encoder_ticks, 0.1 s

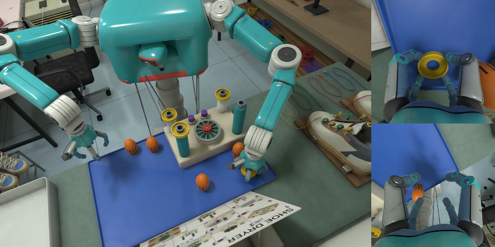R joints 103 62 -102 101 -73 70 24, 477 -250 964, 0 0 -100, -88 -47 -1, 66, tips 0 -40 123, 40 0 123, 0 40 123, -39 0 123. L joints 71 49 -78 72 -93 75 -78, 551 298 818, 0 0 -100, -42 -91 0, 55, tips 0 34 123, 35 0 123, 0 -34 123, -34 0 123. Torso joints 427. Base. Camera 917 101 1631, -61 -2 -80, 8 99 -9
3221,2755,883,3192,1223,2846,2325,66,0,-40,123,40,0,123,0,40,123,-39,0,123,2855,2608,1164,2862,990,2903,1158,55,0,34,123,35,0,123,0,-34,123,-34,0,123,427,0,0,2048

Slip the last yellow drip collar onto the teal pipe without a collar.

3221,2756,883,3193,1223,2846,2325,67,0,-40,123,40,0,123,0,40,123,-39,0,123,2875,2627,1172,2886,1001,2927,1167,40,0,25,120,20,0,119,0,-20,119,-20,0,119,427,0,0,2048
